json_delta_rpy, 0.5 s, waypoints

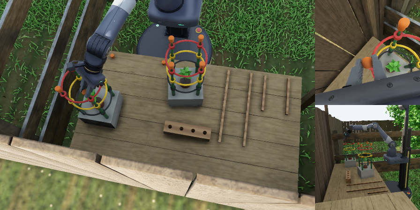R 744 -202 1102, 50 -35 -79, -57 -82 0, 22. Base. Camera 1077 239 2087, -31 -14 -94, -19 98 -8

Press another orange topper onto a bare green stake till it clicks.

{"arm": {"position": {"x": -0.4, "y": 0.8, "z": -11.6}, "grip": 0.00}}
